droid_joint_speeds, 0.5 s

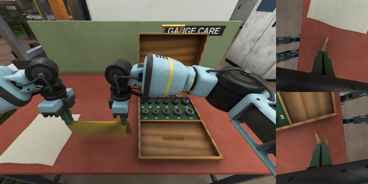R joints 114 4 -87 89 -79 94 -4, 407 56 155, -17 0 -99, -99 1 17, 2. L joints 101 57 -71 115 -82 106 -31, 409 280 157, -17 -1 -98, 98 0 -17, 3. Torso joints 446. Base. Head 0 41. Camera 175 0 517, 75 0 -66, 0 -100 0

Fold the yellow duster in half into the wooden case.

[0.00, 0.00, 0.00, 0.00, 0.00, 0.00, 0.00, 0.98, 0.00, 0.00, 0.00, 0.00, 0.00, 0.00, 0.00, 0.95, 0.000, 0.000, 0.000, 0.000, 0.00, 0.00]
